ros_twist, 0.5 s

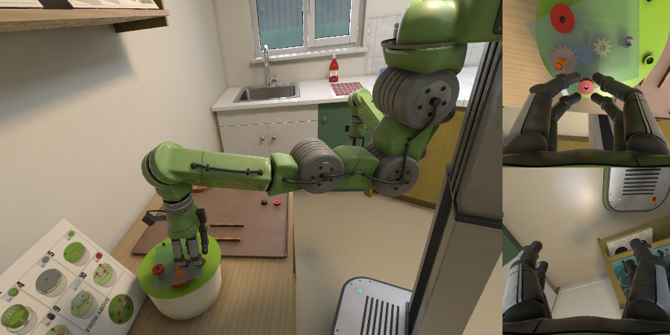R 251 -384 35, 0 0 -100, 0 100 0, 126, tips 18 -74 147, 18 74 147, -18 74 147, -18 -74 147. L 485 496 162, 0 0 -100, 43 -90 0, 16, tips 18 16 147, 18 -16 146, -18 -16 146, -18 16 147. Base. Camera 101 813 647, 45 -74 -49, -88 -46 -12

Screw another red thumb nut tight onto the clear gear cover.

right_twist: {linear: {x: 0.000, y: 0.000, z: 0.000}, angular: {x: 0.00, y: 0.00, z: 0.00}}
right_gripper: {position: 0.126}
right_thumb: {thumb_x: 0.000, thumb_y: 0.000, thumb_z: 0.000}
right_index: {index_x: 0.000, index_y: 0.000, index_z: 0.000}
right_middle: {middle_x: 0.000, middle_y: 0.000, middle_z: 0.000}
right_ring: {ring_x: 0.000, ring_y: 0.000, ring_z: 0.000}
left_twist: {linear: {x: 0.000, y: 0.000, z: 0.001}, angular: {x: 0.00, y: 0.00, z: 1.97}}
left_gripper: {position: 0.016}
left_thumb: {thumb_x: 0.000, thumb_y: 0.000, thumb_z: 0.000}
left_index: {index_x: 0.000, index_y: 0.000, index_z: 0.000}
left_middle: {middle_x: 0.000, middle_y: 0.000, middle_z: 0.000}
left_ring: {ring_x: 0.000, ring_y: 0.000, ring_z: 0.000}
cmd_vel: {linear: {x: 0.000, y: 0.000}, angular: {z: 0.000}}
